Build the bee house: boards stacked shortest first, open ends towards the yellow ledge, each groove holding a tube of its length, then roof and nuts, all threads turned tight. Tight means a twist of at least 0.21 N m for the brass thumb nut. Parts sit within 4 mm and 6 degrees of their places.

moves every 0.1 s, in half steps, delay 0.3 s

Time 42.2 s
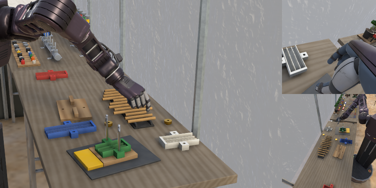C521 R505627573520593530588496453021t512517605i513565606m505537563r492534556l482533550e450545526

R503498572501428502500t500503500i500495500m500499500r500499500l500500501
R503498572501428502500m500500501r500499500l500500501
R503498572500430500500t500501500i500497500m500500501r500500501l500500501
R504500573500430500500t501514496i502484495m500500498r500501498l500500498
R503504572498430501500t500500501i499500500m500500499r500501500l500500499
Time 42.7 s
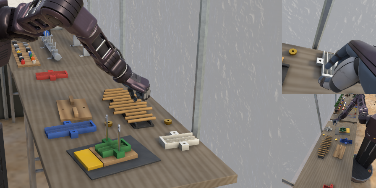C521 R505627590499594535599497511009t513524604i513555605m505536562r492533556l482533550e455542531

R502508570499430503500t499497501i499505501
R500514571500430500500t499493502m500500501r500500501l500500501
R502518570500430500500
R501524568500430500500e559538560
R502530565498430501500e558548563
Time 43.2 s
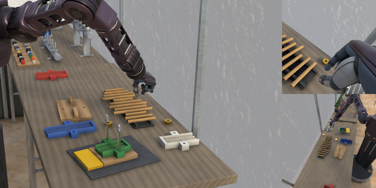C521 R506629607479594528576498565007t512525604i513553605m505536562r492534555l482533550e468541543

R499534564498430501500
R499536564498430501500
R499536563500432500500
R499538563500430500500
R499538563499430498500
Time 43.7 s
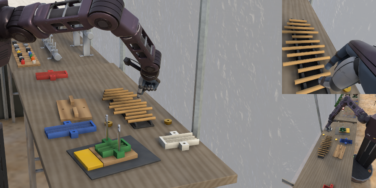C521 R506636622467594510527499596008t512524605i513554605m505536562r492534556l482533550e482552559

R498548556499436498500
R499556549499444498500
R498554534500464500500
R497544517500484500500
R497526504499496498500
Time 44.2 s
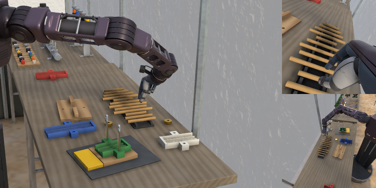C521 R506647635467594491471499596008t512524605i513554605m505536562r492534556l482533550e489574578

hold
hold
hold
hold
hold
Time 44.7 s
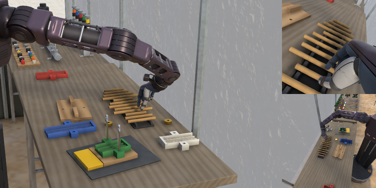C521 R506654637468594488464500593008t512524605i513554605m505536562r492534556l482533550e489580583

hold
R497498499
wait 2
R497512499
R497524499
R497532499
R498530501
R498518501
hold
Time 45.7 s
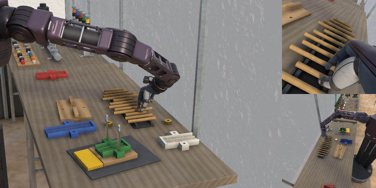C521 R506657637468594488464500593008t512524605i513554605m505536562r492534556l482533550e489582584

hold
Rt500506500i500495500
hold
Rt500506500
Rt500501500i500495500
Rt500503499i500498499
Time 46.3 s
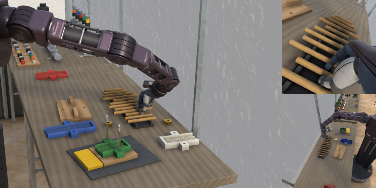C521 R506660637468594488464500593005t512527605i513552605m505536562r492534556l482533550e488584585

Rt501507498i501494498m500500499r500500499l500500499
Rt502512496i502491496m500500497r500500497l501500498
Rt502514495i502489496
Rm500500497l501500498
Rt501513496m500500497r500500498l501500498
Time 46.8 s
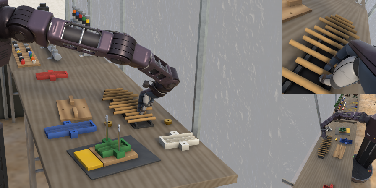C521 R506660637468594488464500593001t512529605i513549605m505536562r492534555l482533550e488584585

Rt501512496r500500498
Rm500500497r500500498l500500498
R498496501t500511497i501491497r500500498l500500498
R498482501t500507498i500495498m500500497r500500498
R497460499t500506499i500496499m500501498r500501498l500501499
R494432487m500501500
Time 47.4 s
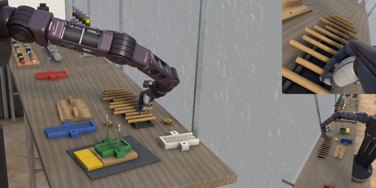C521 R506660637468594488465500593000t513530605i513549605m505537556r492534551l483533546e488584585

R489412472501498497500m500500501
R485404450503496496500t501505498i501494498r499501500
R481406432502494495500t501506498i501492498
R476416416502492495500t501507497i501491497e477414423
R473424411502492495500t501509497i501491497m500500499r500501499l500501499e470420426
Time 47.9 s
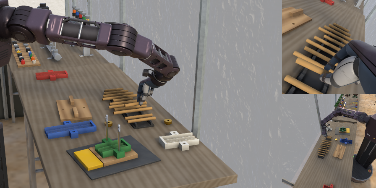C521 R505644632470595488463500593001t512530605i513550605m506537555r492535549l482534545e489571575

R472438403503494496500t502511496i502490496m500501498
R471452396502494495500t502512496i502489496r500501498
R470468390502492495500l500500499
R469478387502492495500m500500499
R468490385503492496500
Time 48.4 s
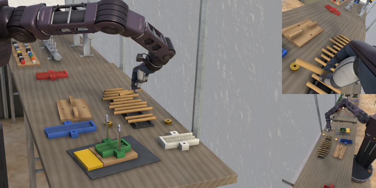C521 R499627610475596489458500591001t512530604i514549605m506538554r491536548l482535544e481550557

R468496385502494495500e451478443
R469500387502494495500
R469500387502494495500
R470506390502492495500
R472516398502492495500
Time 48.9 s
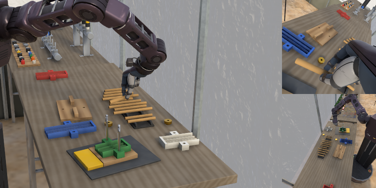C521 R492624582481598490453500588001t512530604i514549605m506538553r491536547l482535543e468541543

R481546432
R492576468e513550490
R498594496
R501592502
R499574503
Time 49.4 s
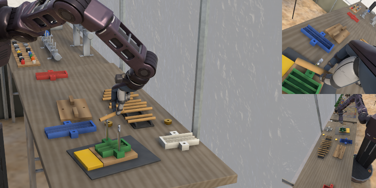C521 R487632561485598492450499586001t512530604i514549605m506538553r491536547l482535543e462544535

R497554504
R497528504
Rt502508498i501493498
Rt501505499i500496499m500500501
Rm500500502r500499501l501500501
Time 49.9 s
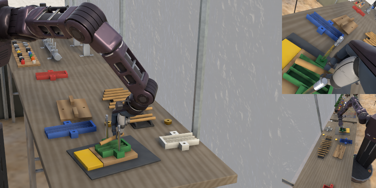C521 R487649561484598491449500586001t512530604i514549605m506538553r491536547l482535543e468555537

Rm500499502r500499502l501500502
Rm500499502
hold
R500500504
hold
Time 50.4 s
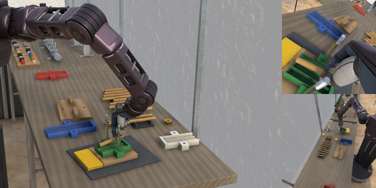C521 R487649561485598491449500586001t513530605i513550605m506537555r492535549l482535545e468555537

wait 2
R498502501499498503500
R498506501497498504500
R499512503496498506500
R499516503495498504500
R499518503497498504500
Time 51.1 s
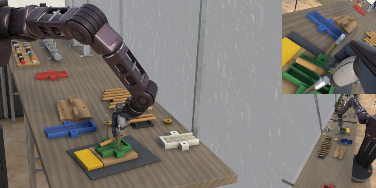C521 R487650561484598491449500586001t513530605i513550605m506537556r491535549l482535545e469556538

R498516501t501504499i501496499
R499510503t500501500i500499500
Rt500499500i500501500
Rt500497500i499503500
Rt500495500i499505500
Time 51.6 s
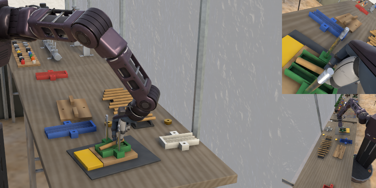C521 R487654561481597488448500585001t513530605i513550606m506537556r491535549l482535545e471559540

Rt500494500i500505500m500500502r500500502l500500501
Ri500503500m500501503r500500503
Rt500498500m500500503l501498503
Rm500501503l501498503
Rm500500502r500500502l500499503
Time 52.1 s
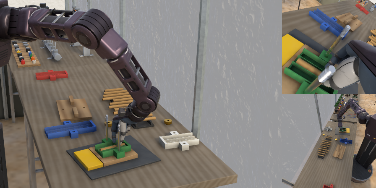C521 R487654561481597488448500585009t513524605i513555606m506537557r492535550l482535545e471559540

hold
Rm499500502
Rr500500501l500500501
hold
Rm500500501r500499501
Rm500499501
R498490501
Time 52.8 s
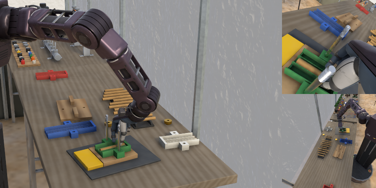C521 R487654561481597488448500585011t513523605i513556606m505537562r492535555l482533550e471559540

R498472501r500499501
R498446501
R497418504e472450482
R497398508
R498390514
R501410539499502503500t500501500i500499500
R504448578498504505500
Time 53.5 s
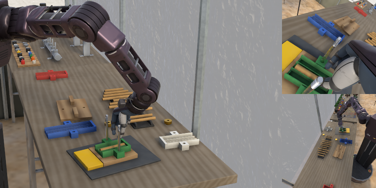C521 R487642561481597488448500585011t513523605i513556606m505536562r492534556l482533550e466549537

R505480610498506505500e531498532
R506496621498506505500e540512539
R504500622498506505500e544520541
R503502620498506505500
R504506622498506505500
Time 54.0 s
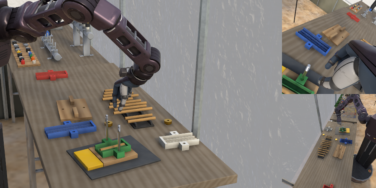C521 R488627577479597487450500587009t513524605i513555606m505536562r492534556l482533550e468542543

R503510620498506505500
R503516620498506505500
R505520619498506505500
R504524617498506505500
R504528615498506505500
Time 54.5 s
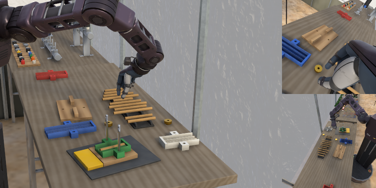C521 R489629605473595486454500589009t513524605i513555606m505536562r492534556l482533550e479548556

R504530615498506505500
R503532614497506504500
R504532615499506503500
R504532613499506503500
R504532613500506504500
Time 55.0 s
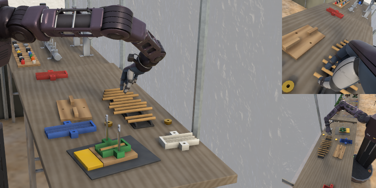C521 R491635634467593485458500591009t513524605i513555606m505536562r492534556l482533550e488566572

R505532615498506505500e494570605
R505536608497506504500e486560611
R504544598499504503500
R501552568
R499550536500502500500
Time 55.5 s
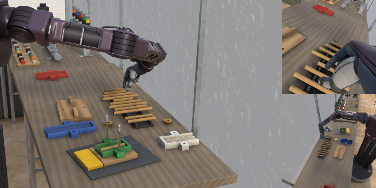C521 R492643661462591485463500593009t513524605i513555606m505536562r492534556l482533550e488585596

R501536511
R500518500
R499504498
hold
hold
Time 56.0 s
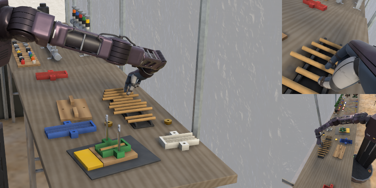C521 R492654674460590485465500594009t513524605i513555606m505536562r492534556l482533550e484593609

hold
hold
R498498496
hold
R496498497
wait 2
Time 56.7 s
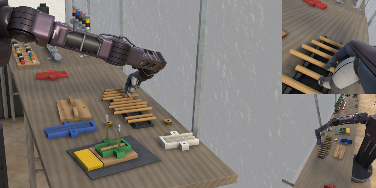C521 R493654673461591485465500594009t513524605i513555606m505536562r492534556l482533550e484593609

hold
R497510499
R497524499
R497530499
R497528499
R497516499
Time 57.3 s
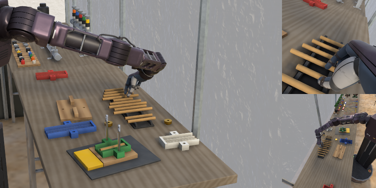C521 R493656673461591485465500594009t513524605i513555606m505536562r492534556l482533550e483594609

hold
hold
Rt500507500i500494500
hold
Rt500507500i501493500
Rt500503499i501493499
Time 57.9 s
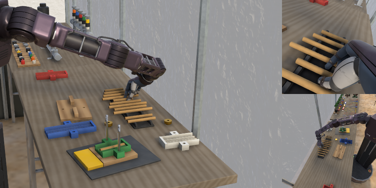C521 R492660673461591485465500594009t513524605i513555606m505536562r492534556l482533550e482596611

Rt500505498i501495498
Rt501510497i501491497m500500498r500500498l501500499
Rt502515495i502488495m500500497l501500498
Rr500500497
Rt501514495m500500497l501500498
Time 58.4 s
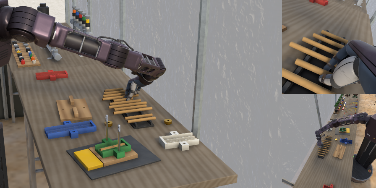C521 R492660673461591485465500594002t513528605i513549606m505536562r492534556l482533550e482596611

Rr500500498l500500498
Rm500500497r500500498l500500498
hold
R497496499t501513496m500500497r500500498l500500498
R497480499
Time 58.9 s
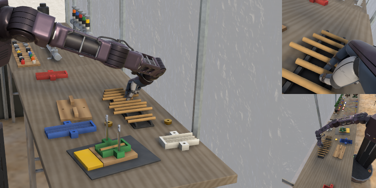C521 R492660673461591485465500594000t513530605i513549606m505537557r492533551l482533546e482596611

R498460496m500500498r500500498l500501498
R497436479501498497500m500500498r500501498
R494424454
R492428422502496495500
R489442401504496494500m500501499r500501499l500501499
R488450391504494494500
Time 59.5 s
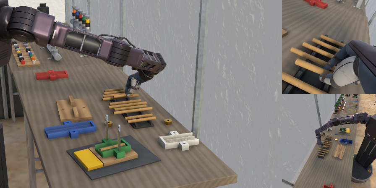C521 R492652671462591485464500593000t513530605i514549606m505537554r492534549l482534544e486589602

R488454386502494495500
R489456388502494495500
R489456388502496495500t502513495r499501499
R489456388504496494500
R488456386504494494500e467412425
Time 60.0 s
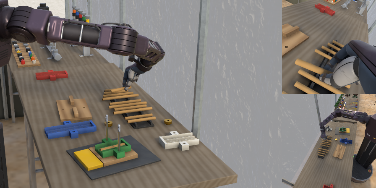C521 R491638647468594486461500592001t513530605i514549606m505538553r492535548l482535543e489570576

R490460385504494494500e461428428
R490466385502494495500
R491472383502494495500
R489478383502494495500
R489486382504494494500
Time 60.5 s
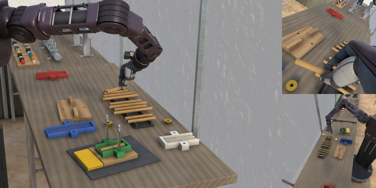C521 R488628619474596488457500590001t513530604i514549606m505538553r491536547l482535543e480550557

R489492383504494494500e449474442
R491496383503494492500e448482445
R490498381501494493500e448490447
R489502382501494493500
R489510392502496495500
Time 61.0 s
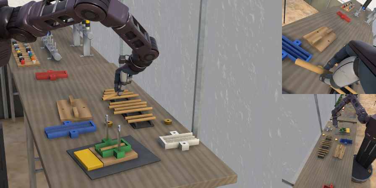C521 R486624591479597490453499588001t513530604i514549606m505538553r491536547l482535543e468540543

R494540421
R496572458499498498500
R499592487
R500592500e531564505
R499576503e525556506
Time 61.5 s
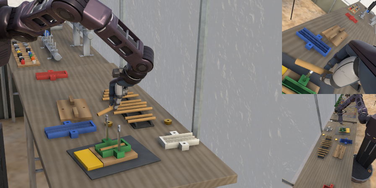C521 R484629565484598492450499587001t513530604i514549606m505538553r491536547l482535543e461543535

R499552503
R497526504
hold
R499502503
R499500503
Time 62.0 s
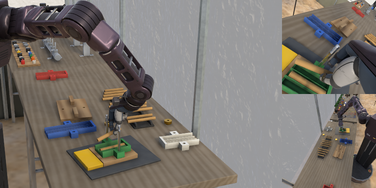C521 R485648564485598491450500586001t513530604i514549606m505538553r491536547l482535543e466554536

hold
hold
hold
R498498505
hold
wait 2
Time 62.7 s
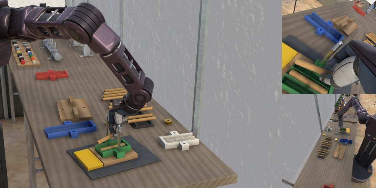C521 R485648565485598491450500586001t513530604i514549606m505538553r491536547l482535543e466554536

R499508503499502503500t503512496i502487495r500501500
R501518502498504505500
R501524502498504505500
R500524500t501509497i501490497
R498516501t500503499i501497499
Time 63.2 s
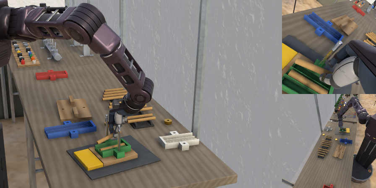C521 R485650565483598491451500587001t514530604i514549605m505538553r491536547l482535543e467556537

Rt499499500i500501500
Rt500497500i500503500
Rt500495500i499505500
Rt499494500i499506500m500498503r500500502l500499503
Rt499496500i499504500m500498504r500498505
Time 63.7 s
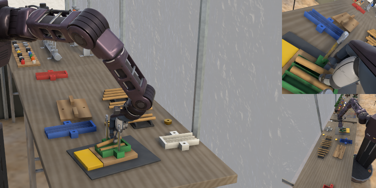C521 R485653565482598490452499587004t514528605i513551606m505538553r491536547l482535543e469558538

Rm500499506r501497504l501498505
Rr500498504l500500503
Rr500501503l500500502
Rm500500502r500501503l500500501
Rm500500502r500500502l500500501
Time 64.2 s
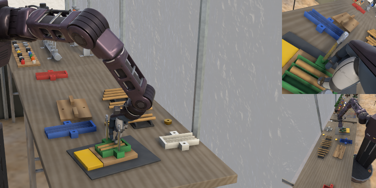C521 R485653565482598490451500587011t513523605i512556606m505536558r492534552l482533547e469558538

hold
Rm500500502r500499501l501500501
R499490503
R499476503m500501501
R499452503m500501501l500499501
R498428501
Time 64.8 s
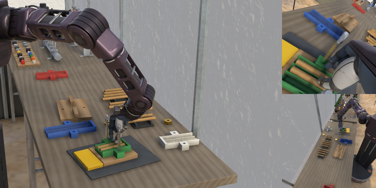C521 R485653565482598490451500587011t513523605i512556606m505536562r492534555l482533549e469558538

R496410502
R497406504e467446487
R499418503
R499438503
R499464503
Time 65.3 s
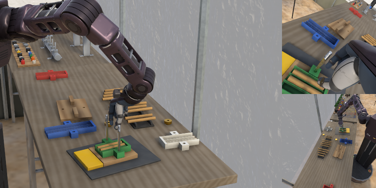C521 R485636565482598490451500587011t513523605i512556606m505536562r492534556l482532550e463546536

R499482503
hold
hold
hold
B504502504
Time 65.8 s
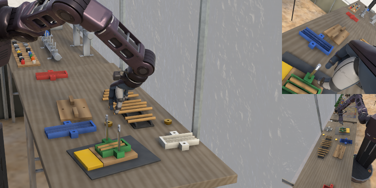C521 R485627565482598490451500587011t513523605i512556606m505536562r492534556l482532550e460541535

B514509516
B528517532
B539524545
B543526550
B538524545
B528517533
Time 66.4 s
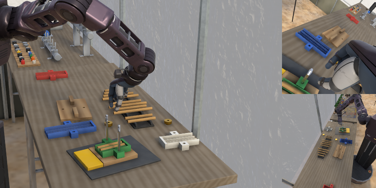C521 R484627579482598490446499584011t513523605i512556606m505536562r492534556l482532550e460541554

B513508515
hold
hold
hold
hold
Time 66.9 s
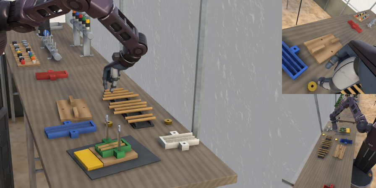C521 R477627611484598487437500577011t513523605i512556606m505536562r492534556l482532550e459541576

hold
hold
hold
hold
hold
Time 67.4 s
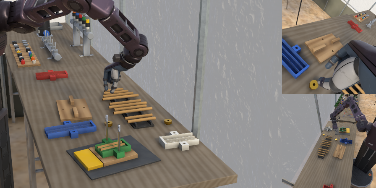C521 R478627610484598487437500578011t513523605i512556606m505536562r492534556l482532550e459541576

hold
R499502521498502501500t500501500i500498500
R500508542498504501500
R501514572497506504500
R503520596495508504500
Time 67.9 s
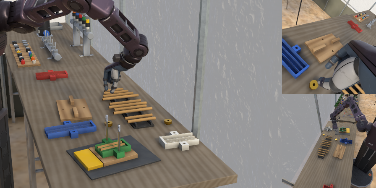C521 R478627610484598487437500578011t513523605i512556606m505536562r492534556l482532550e459541576

R503522614494510507500
R503524618496512506500e545536558
R501524619496512506500e544544561
R503524618496512506500
R504522617496512506500
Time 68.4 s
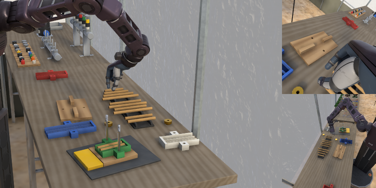C521 R479631630479597485442500581009t513523605i513555606m505536562r492534556l482532550e469546588

R503524620496514506500
R503524618496512506500
R503524618496512506500
R503524618498512505500
R502524616498512505500
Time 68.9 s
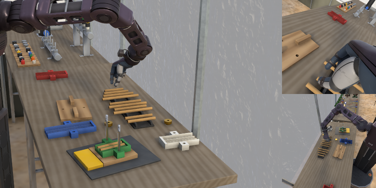C521 R480637658471594484451500587009t513523605i513555606m505536562r492534556l482532550e478557605

R504524615496512506500
R504524615496512506500
R504534607498512505500
R502544590499510503500
R500548557
